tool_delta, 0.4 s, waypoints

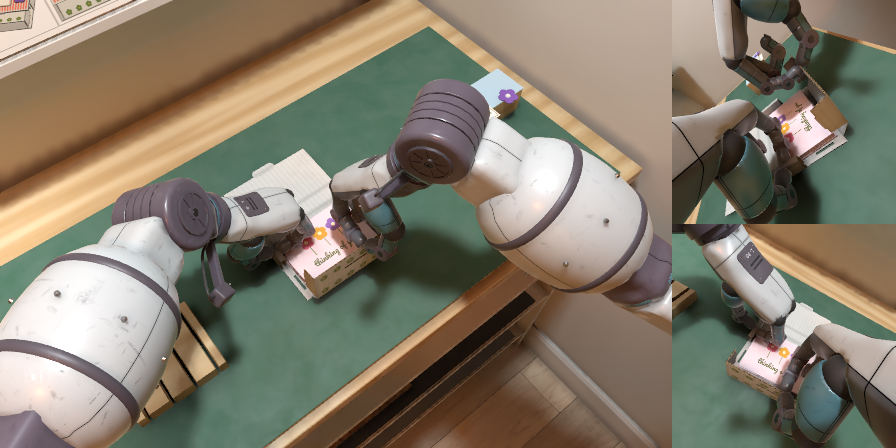R 28 708 414, 7 95 -31, -61 29 74, 0, tips 25 44 133, 29 63 134, 9 54 79. L -111 756 441, -6 99 14, -77 5 -64, 0, tips 26 -43 132, 33 -68 136, 9 -55 79. Base. Camera 1579, -2 84 54, 100 2 0

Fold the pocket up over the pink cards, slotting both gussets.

R499499508513500500500t501512494i501488493m500502499 L503501507500500501501t499488495i497512493m500500500 B500500500
